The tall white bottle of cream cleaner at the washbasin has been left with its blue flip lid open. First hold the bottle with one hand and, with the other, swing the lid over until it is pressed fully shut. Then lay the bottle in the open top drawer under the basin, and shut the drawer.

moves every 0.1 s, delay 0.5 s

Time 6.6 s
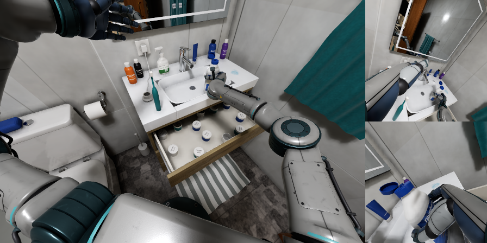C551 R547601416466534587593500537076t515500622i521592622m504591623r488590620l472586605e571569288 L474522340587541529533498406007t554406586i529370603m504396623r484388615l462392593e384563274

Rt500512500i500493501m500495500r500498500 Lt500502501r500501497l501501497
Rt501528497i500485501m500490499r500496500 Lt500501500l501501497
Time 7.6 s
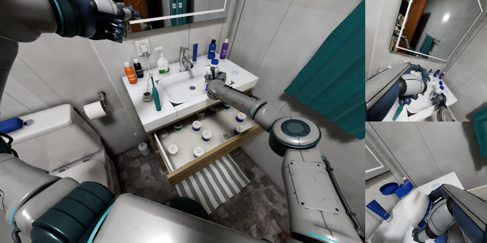C551 R547601416466534587593500537074t515502623i521591622m504590623r487588619l472585605e571569288 L474522340587541529533498406000t533422595i529390616m505471574r492474569l481471566e384563274

R498483497e506495498 L509507505498505499500
R497471492e510486496 L517513510497510498500
R495462485500498501500 L527521515495515498500
R494458478500495500500 L535528520494519497500
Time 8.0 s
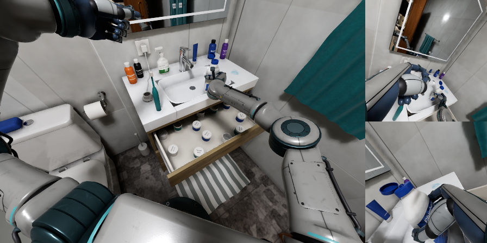C551 R547601416466534588593500537074t515502623i521591622m504589623r487588619l472585605e572569288 L474522340587541529533498406000t533422595i529390616m505471574r492474568l481471564e384563274

R496463472500489500500 L539530523494521496500
R499469468500482500500 L541532525493522496500
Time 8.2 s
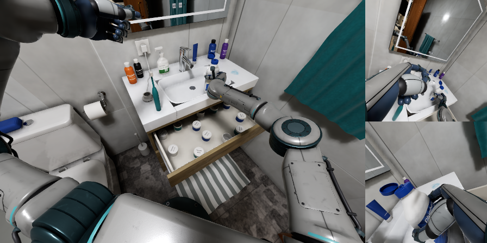C551 R547601416466534587593500537074t514502623i520590622m503590623r487588619l472585605e572568287 L474522340587541529532498405000t533422595i529390616m505471574r492474568l481471564e384563274

R503475465500477500500 L543533525493522497500
R506482462500473500500 L543533525493522497500
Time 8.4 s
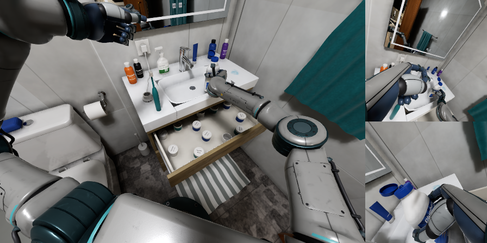C551 R547595415466534587593500536074t513502623i520590622m503590623r487588619l472585605e574566286 L478525342589540521525495403000t533422595i529390616m505471574r492474568l481472564e384563275

R507488459500471500500 L540531523493521496500
R508492458500472500500 L536527521494519496500
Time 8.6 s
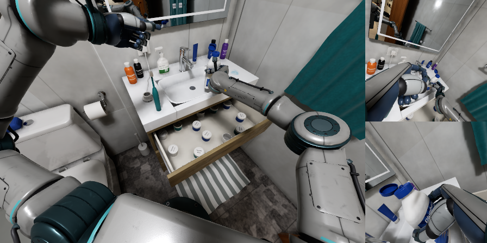C551 R545587410463534586592500539074t513502623i520590622m503590623r487588619l472585605e579560284 L486531346592539507511490401000t533422595i529390616m505471574r492474568l481472564e386561278

R506494461501475500500 L528521516496515497500
R503495468501480501500t505541492i500480501m501486498r501493500 L516512508498509498500
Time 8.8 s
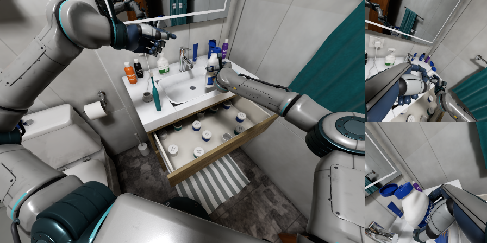C551 R544580403453535581586500550074t513502623i520590623m503590623r487588619l472585605e588555278 L495538351592537489495485401000t533422595i529390616m505471574r492474568l481472564e389558283

R504495473501483501500 L509507504498505499500
R506495476501486500500e482458487 L504504503
